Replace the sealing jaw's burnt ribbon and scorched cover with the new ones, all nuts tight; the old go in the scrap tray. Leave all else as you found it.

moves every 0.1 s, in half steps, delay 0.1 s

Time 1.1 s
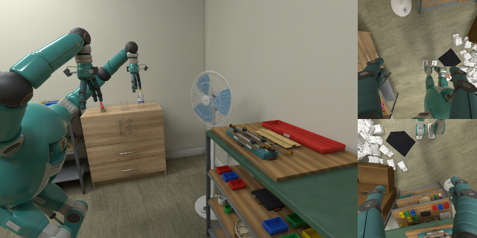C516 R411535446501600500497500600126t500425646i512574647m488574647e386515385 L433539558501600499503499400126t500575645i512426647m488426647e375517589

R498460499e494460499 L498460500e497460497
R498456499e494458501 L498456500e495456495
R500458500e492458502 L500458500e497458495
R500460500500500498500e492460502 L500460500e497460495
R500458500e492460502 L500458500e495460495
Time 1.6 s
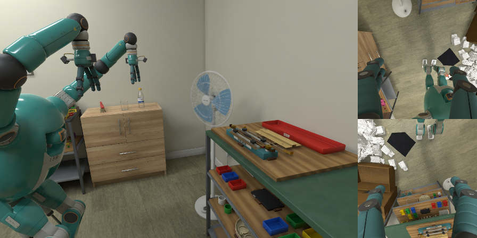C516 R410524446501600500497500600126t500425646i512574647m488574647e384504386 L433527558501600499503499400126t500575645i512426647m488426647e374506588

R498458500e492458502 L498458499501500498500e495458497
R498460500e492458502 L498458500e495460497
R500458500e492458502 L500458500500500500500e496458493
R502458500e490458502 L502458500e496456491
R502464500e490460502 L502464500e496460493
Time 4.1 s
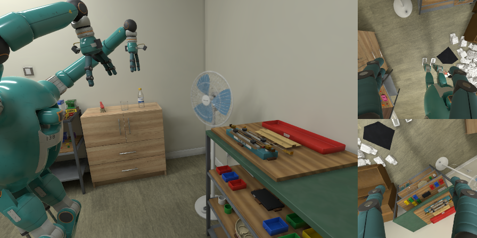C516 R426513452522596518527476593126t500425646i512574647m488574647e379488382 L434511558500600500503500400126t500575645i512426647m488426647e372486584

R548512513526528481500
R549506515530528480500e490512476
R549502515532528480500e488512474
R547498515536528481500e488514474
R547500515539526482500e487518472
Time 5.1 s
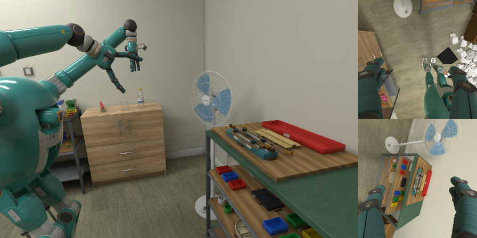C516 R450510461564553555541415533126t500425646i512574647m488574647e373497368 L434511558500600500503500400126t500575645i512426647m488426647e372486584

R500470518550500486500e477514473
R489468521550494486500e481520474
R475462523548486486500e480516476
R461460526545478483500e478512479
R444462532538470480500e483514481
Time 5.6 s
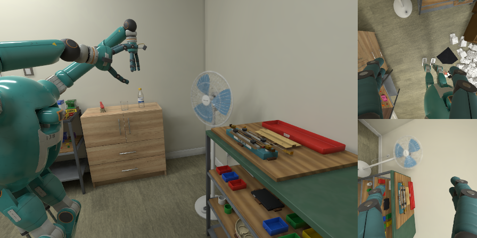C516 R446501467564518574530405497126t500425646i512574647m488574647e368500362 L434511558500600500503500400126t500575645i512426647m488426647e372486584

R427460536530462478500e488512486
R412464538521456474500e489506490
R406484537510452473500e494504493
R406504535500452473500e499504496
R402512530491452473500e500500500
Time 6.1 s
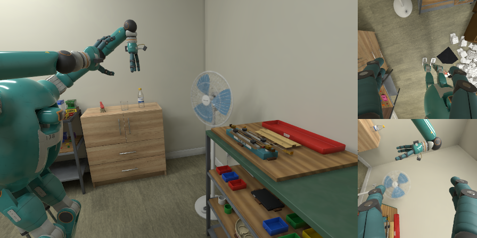C516 R421493478527490596510401487126t500425646i512574647m488574647e365503359 L434511558500600500503500400126t500575645i512426647m488426647e372486584

R405532523484454475500e502500501
R407546516478456477500e505502503
R413556507474458478500e503498503
R421572497469460481500e505502503
R429580487462462480500e505502503
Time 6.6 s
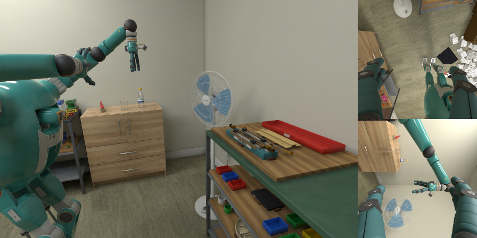C516 R395507481486510598490401509126t500425646i512574647m488574647e365504359 L434511558499600500503500400126t500575645i512426647m488426647e373486584

R441588477458466481500e505500503
R453592468455470484500e504500501
R465592459453474485500e505498505
R478592452453478485500e505498505
R487586448453484483500e505502503
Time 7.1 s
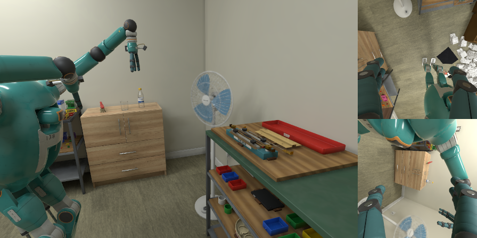C516 R382534471466552578469415543126t500425646i512574647m488574647e366504359 L434512558499600500503500400126t500575645i512426647m488426647e373487584

R496576443453488483500e503498503
R506574439453492485500e502498501
R515566437455494484500e504502501
R522554437456498482500e503498503
R524548439459500483500e502498501
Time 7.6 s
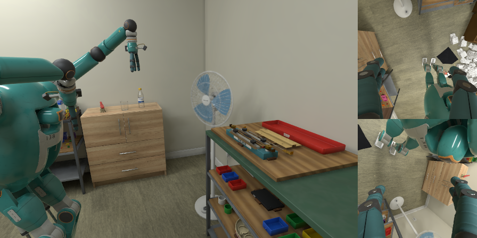C516 R385553453473584547454446571126t500425646i512574647m488574647e366504359 L434511558500600500503500400126t500575645i512426647m488426647e372486584

R527540442461502483500e505498505
R527530444465504484500e502500501
R526524448468504485500e502500500
R527518452471506484500e502500501
R527514458474506486500
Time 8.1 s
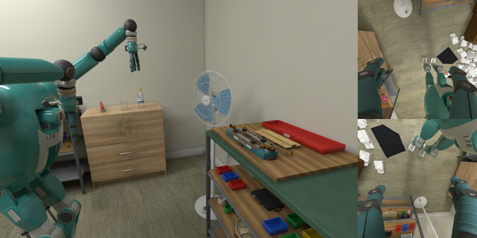C516 R392562439486597520451476584126t500425646i512574647m488574647e367504360 L434511558500600500503500400126t500575645i512426647m488426647e372486584

R522508464478506487500
R519508469483504488500
R516504473485504491500
R514502480488504493500
R509502487492502494500
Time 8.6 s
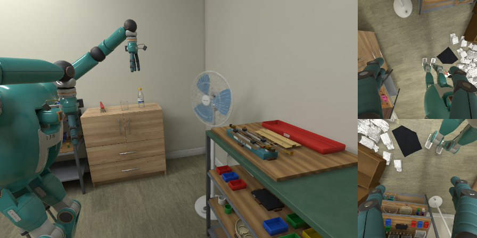C516 R399564429498600502454497589126t500425646i512574647m488574647e367504360 L434511558500600500503500400126t500575645i512426647m488426647e372486584

R506500492495502497500
R503500495
hold
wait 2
B502500500
B507499501
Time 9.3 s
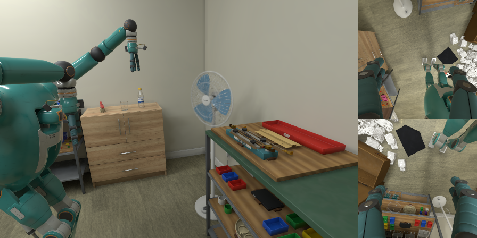C516 R400564428500600500455500589126t500425646i512574647m488574647e367504360 L434511558500600500503500400126t500575645i512426647m488426647e372486584

B514498503
B521497505
B527496506
B533494507
B539494508
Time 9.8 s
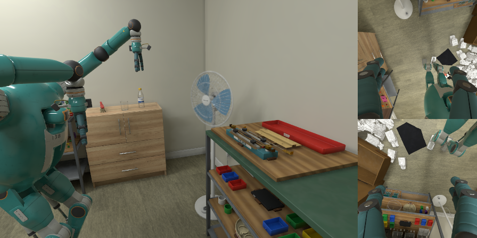C516 R409564428500600500454500589126t500425646i512574647m488574647e378504360 L441511559500600500504500400126t500575645i512426647m488426647e380486584

B545493509
B549493509
B553492511
B557492512
B561491513
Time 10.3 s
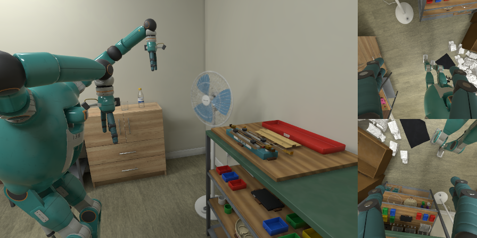C516 R439564429500600500450500587126t500425646i512574647m488574647e415504359 L467511561500600500508500400126t500575645i512426647m488426647e407486583

B564490513
B567490513
B568490514
B570490514
B571490515
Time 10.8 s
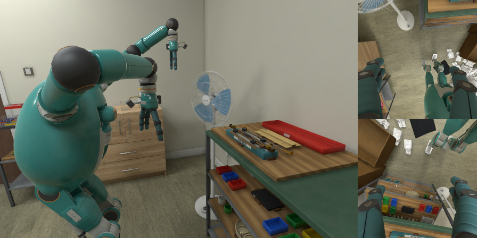C516 R479564432500600500446500584126t500425646i512574647m488574647e459504361 L499511565500600500514500401126t500575645i512426647m488426647e439486584

B571490515
B570490514
B569490514
B567490514
B564490513
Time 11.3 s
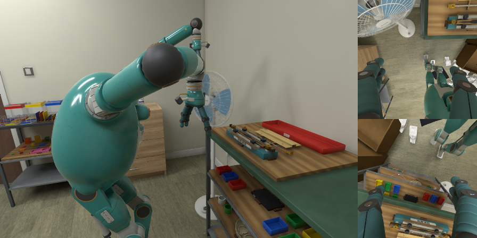C516 R521564437500600500441500581126t500425646i512574647m488574647e504504366 L533511571500600500519500402126t500575645i512426647m488426647e472486587

B562491512
B558492512
B554492511
B549492510
B544493509
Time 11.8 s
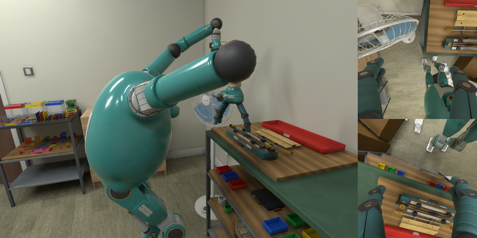C516 R552564443500600500438500578126t500425646i512574647m488574647e534504370 L560511578500600500523500403126t500575645i512426647m488426647e494486590

B539494508
B534495507
B528496506
B521497505
B515498503
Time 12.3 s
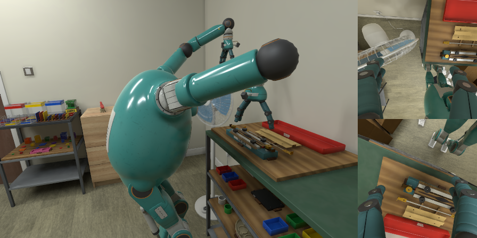C516 R574564448500600500436500577126t500425646i512574647m488574647e558504374 L578511583499600500526500403126t500575645i512426647m488426647e511486593

B508499501
hold
hold
R499502502500494500500t500502500i500498500m500498500 L494512483500518500500t500497500i500503500m500503500e492496502
R501506504500486500500t500511500i500489500m500489500 L496528466500536500500t500489500i500511500m500511500e483492504
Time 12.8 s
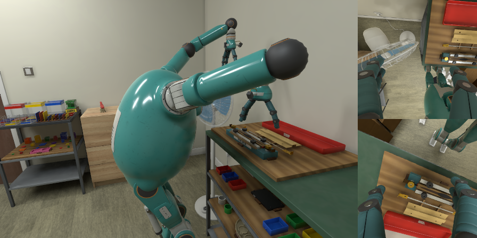C516 R578564449500600500435500576126t500425646i512574647m488574647e563504375 L580511583500600500525500403126t500575645i512426647m488426647e514486594

R503510505500482500500t500512500i500488500m500488500 L496544450500544500500t500488500i500512500m500512500e483494506
R502510508500484500500t500511500i500489500m500489500 L490556434500544500500t500489500i500511500m500511500e490502509
R502512510500484500500t500508499i500490499m500490499 L485566423500544500500t500492500i500511500m500511500
R502512510500484500500t500506500i500489500m500489500 L486570419498544500500t500494500i500511500m500511500
R503512512500484500500t500505500i500489500m500489500 L488568418498542500500t500495500i500511500m500511500
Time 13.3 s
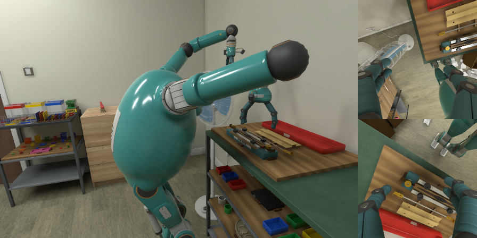C516 R579567451500600500425500566104t500439646i512559647m488559647e565505377 L578524568500600500488500401103t500561646i512441647m488441647e512486596

R503516514500484500500t500506500i500488500m500488500 L488570417498542500500t500494500i500511500m500511500
R503518514500484500500t500507500i500489500m500489500 L488570417500542498500t500493500i500511500m500511500
R503518514500484500500t500508500i500489500m500489500 L488570418500542498500t500492500i500511500m500511500
R503518514500484500500t500508500i500488500m500488500 L488570418498542500500t500492500i500511500m500511500
R503518514500484500500t500509500i500488500m500488500 L488572417498544500500t500491500i500512500m500512500
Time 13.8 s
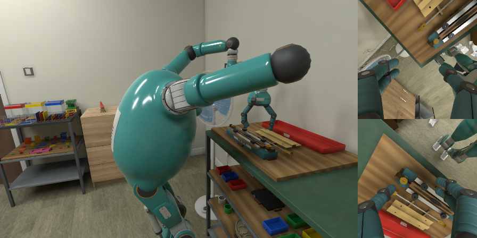C516 R579571454500600500416500554078t500448646i512543647m488543647e568507380 L575543545500600500449501414078t500552646i512457647m488457647e519491594

R503516512500484500500t500509500i500488500m500488500 L488570417498544500500t500491500i500512500m500512500
R503514512502484500500t500509500i500495500m500495500 L486570417500542500500t500491500i500505500m500505500
R502514510502484500500t500510500i500495500m500495500 L486570417500542500500t500490500i500505500m500505500e550522459
R502512508500484500500t500512500 L488568418498542500500t500489500e548520453
R502510508500484500500t500504499i500495499m500495499 L490564424498542499500t500496499i500505499m500505499e546526454
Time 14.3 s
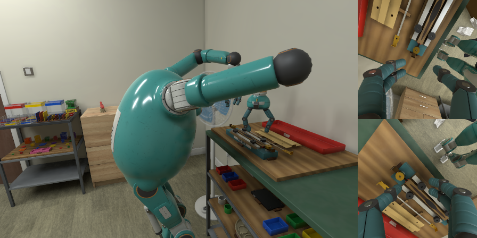C516 R580575458500600500408500538050t500463646i512530647m488530647e571509384 L571565520500600500416500445050t500537646i512470647m488470647e535498582

R502510508500484500500t500515496i500487497m500487497 L490560434500542500500t500484496i500514497m500514497
R503504505500484498500t500503499i500498499m500498499 L492542450500544500500t500496499i500502499m500502499
R501504504500484500500t500515497i500492498m500492498 L496528466498540500500t500485497i500508498m500508498
R499502502500490500500t500497502i500507502m500507502 L498514482498524499500t500503501i500493501m500493501
Rm500506501 Lt500504501
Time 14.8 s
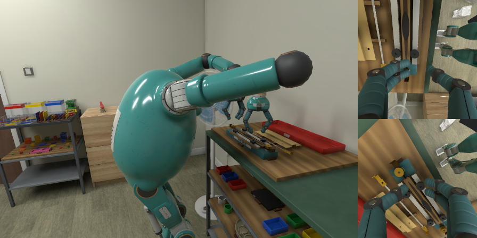C516 R581578459500600500403500524028t500477644i512521645m488521645e573511385 L569577505500600500402500481028t500523644i512479645m488479645e543505574

R500500500 Lt500507502
Ri500503500 L500500500500500500500
hold
hold
L500500502
L502500501
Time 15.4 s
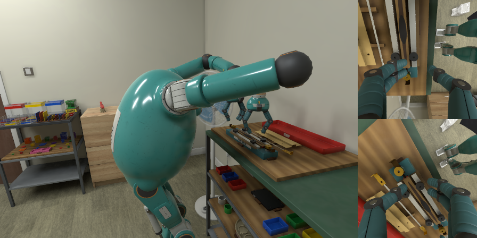C516 R581578459500600500403500524040t500471646i512528646m488528646e573511385 L569578505500600500402500482040t500529645i512472646m488472646e543505574

hold
L500500500
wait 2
Le497484495
Le490460486
Le487446479
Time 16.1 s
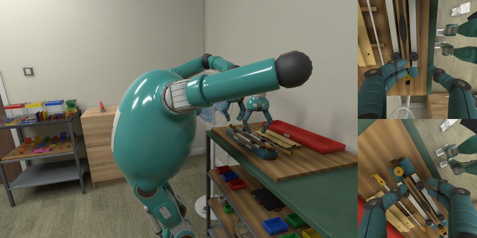C516 R581578459500600500403500524040t500471646i512528646m488528646e573511385 L569578505500600500402500482040t500529646i512472646m488472646e543504574

L500500498e487446472
Le487448470
Le485450473
Le489466480
hold
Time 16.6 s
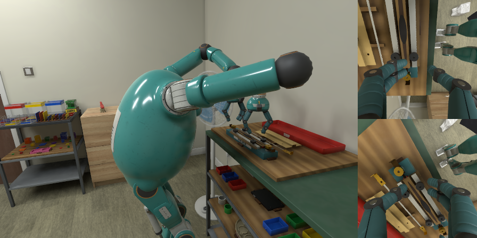C516 R581578459500600500403500524040t500471646i512528646m488528646e573511385 L569578505500600500402500482040t500529646i512472646m488472646e539489567

hold
hold
hold
R499518515502524500500 L504520501500524500500
R501538529502550500500 L508542500500550500500
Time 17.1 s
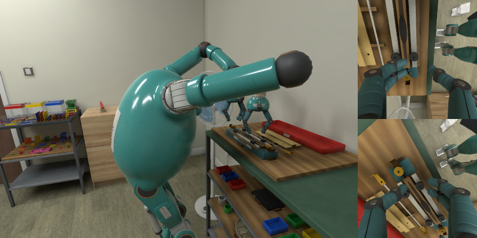C516 R581578459500600500403500524040t500471646i512528646m488528646e573510385 L569578505500600499402500482040t500529646i512472646m488472646e539488566

R502546533500558500500 L511548502500558502500
R503538528500554500500e518510531 L511540502500554500500e519530495
R500522516502534500500 L506522499500534500500
L500506498
L500500500
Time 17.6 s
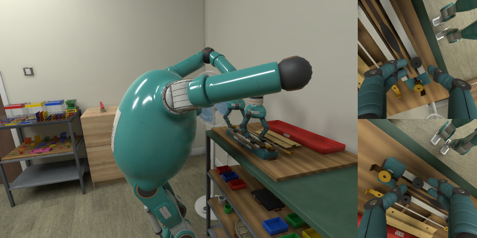C516 R581587466500600501422499563040t500471646i512528646m488528646e577514392 L571588505499600500403499526040t500529646i512472646m488472646e543496566

R500500500
hold
hold
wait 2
R502500500
hold
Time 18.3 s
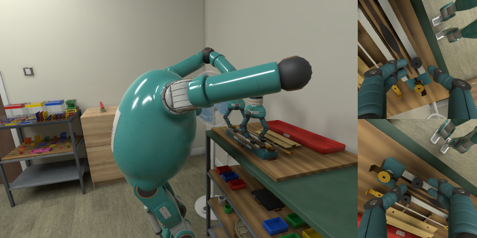C516 R581587466500600501423499563040t500471646i512528646m488528646e577514392 L571588505499600500403500526040t500529646i512472646m488472646e543496566

hold
hold
R500508500500498500500t500505500i500495500m500496500 L500508498500498498500t500495500i500504500m500504500
R500518500500494500500 L499518496500494498500
R500522500500492500500t500505500m500496500 L499522496500492500500t500495500i500504500m500504500
R502518500500492500500t500505500i500495500m500496500 L500518498500492500500t500495500i500504500m500504500
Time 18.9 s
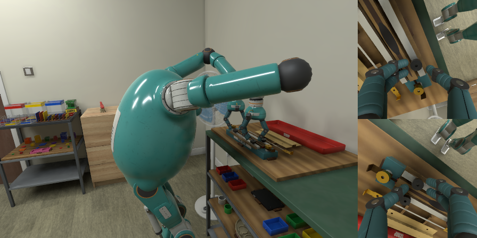C516 R581589466500600501421499561033t500475646i512524646m488525646e578515392 L571590505500600500403500523033t500525645i512475646m488475646e544497566

R500512500500492500500t500505500i500495500m500496500 L500512500500492500500t500495500i500504500m500504500
R500508500500492500500t500505500m500496500 L500508500500492500500t500495500i500504500m500504500
R500504500500492500500t500505500i500495500m500496500 L500504500500492500500t500495500i500504500m500504500
R500500500500492500500t500505500i500495500m500496500 L500502500500492500500t500495500i500504500m500504500
R500500500500492500500t500500499i500495500m500496500 L500500500500492500500t500498500i500504500m500504500
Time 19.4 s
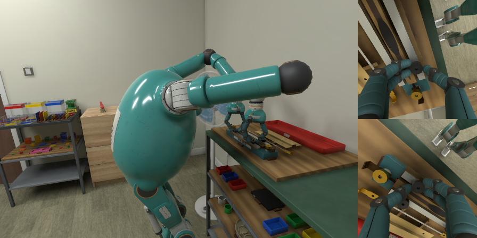C516 R581592466500600501416499554021t500481646i512518647m488519646e578517392 L571593505500600500401500515021t500518646i512481646m488481646e545498565

R500500500500484500500t500499500i500501500m500496501 L500500500500484500500t500501500i500504501m500504501
R500500502500448500500t500503499i500498499m500501500 L500500500500448500500t500498499i500499500m500499500
R500500502500410500500t500514496i500491497m500494498 L500500498500410500500t500488496i500506498m500506498e497480480
R500502500500392500500t500522491i500483494m500487494 L500500498500390502500t500479491i500512494m500513494
R500500500500386500500t500524488i500480492m500483493e500500502 L502500500500386502500t500478490i500516494m500516494e494474477
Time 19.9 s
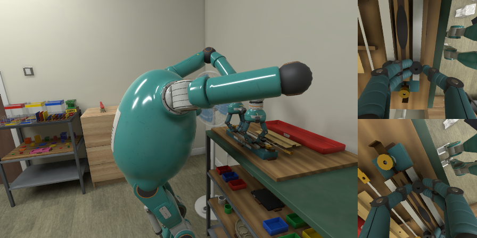C516 R581592466500600501400500508017t500483645i512517647m488517646e578517392 L571593504500600500406500467018t500517645i512482646m488482646e544496563

R499500502500386500500t500525487i500479491m500482492 L502500501500388500500t500482492i500513495m500513495
R498500500500386500500 L502500501502388500500t500481491i500514495m500514495
R498498500500386500500 L502500501500386500500t500478489i500516494m500516494e492472469
R498500500500386500500 L500500502500386500500t500476488i500518493m500518493
R498500499500386500500e500498500 L500500502500386500500t500475487
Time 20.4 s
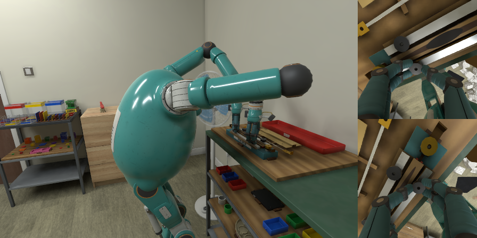C516 R581592467500600501446501416015t500484645i512516646m488516646e579519393 L572593504500600499485499401015t500516645i512484646m488484646e543489556

R498498499500396500500 L500500502500394502500i500518493
R500500498500436500500 L499500502500434502500
R500500498500476500500 L499500502502478500500
hold
hold
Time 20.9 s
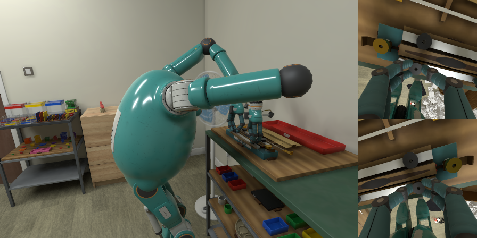C516 R581592467500600501505501400015t500484645i512516646m488516645e579519393 L572593504500600500545500411015t500516645i512484646m488484646e541484550

R482498484t500519491i500485494m500487495 L510500524t500481491i500514495m500514495
R463498476t500507498i500495499m500495499 L522500538t500493498i500505499m500505499
R462500497t500501500i500501500m500503501 L531500519502500500500t500499500i500497501m500499500
R483502525t500502499i500503500m500508502 L531500490t500498499i500492502m500498500
R539500534500502500500 L479500458t500503500i500494501e501490461
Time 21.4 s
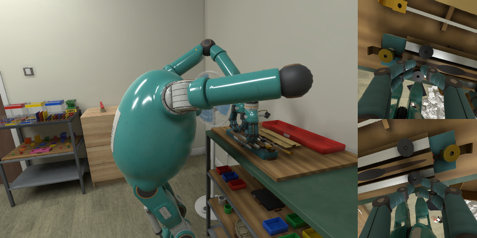C516 R576592467500600501505501400015t500485645i512520647m488514645e579519393 L577593506500600500545500411016t500515645i512486645m488479647e542486552

R574500515 L442500457
R557500482i500490498 L440500490m500508498
R526500463i500493499m500491498 L464502523i500508498m500505499
R468500469t500499500i500498500m500493499 L521500542t500502500i500505499m500502500
R430500492t500499500i500501500m500499500e493488489 L559500539i500501500
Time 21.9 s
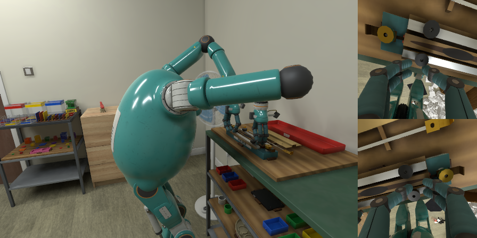C516 R584591464501600502503502400024t500476647i512517646m488517645e577519389 L569592505500600499544499410023t500523646i512483646m488482646e539482551

R434504518i500501500 L563502513
R480502536t500510498i500501500 L529504474t500493498m500499500
R536498530t500503499m500501501 L480498453i500499501
R571498512 L440500457t500499500e487470462
R556500484t500499500i500491498 L440500490m500509498
